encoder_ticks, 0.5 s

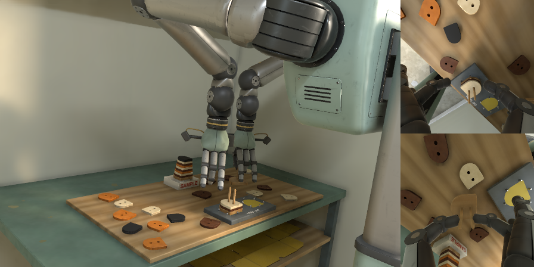R joints 98 34 -124 111 -60 -4 15, 460 -179 91, 0 0 -100, -85 53 1, 20, tips 0 -22 129, 23 85 142, 0 17 131, -23 85 142. L joints 103 12 -122 119 -61 -2 -31, 381 56 123, 0 4 -100, 72 -69 -3, 56, tips 0 38 135, 23 -102 129, 0 -36 136, -23 -99 132. Torso joints 807. Base. Camera -311 822 444, 69 -70 -18, -70 -71 10
3158,2435,641,3307,1364,2003,2224,20,0,-22,129,23,85,142,0,17,131,-23,85,142,3220,2183,660,3407,1358,2027,1700,56,0,38,135,23,-102,129,0,-36,136,-23,-99,132,807,0,0,2048

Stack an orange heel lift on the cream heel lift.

3166,2406,626,3394,1372,1964,2188,5,0,-18,127,23,80,144,0,11,128,-23,80,144,3206,2349,658,3400,1337,2007,2134,57,0,38,135,23,-102,130,0,-36,136,-23,-103,129,807,0,0,2048
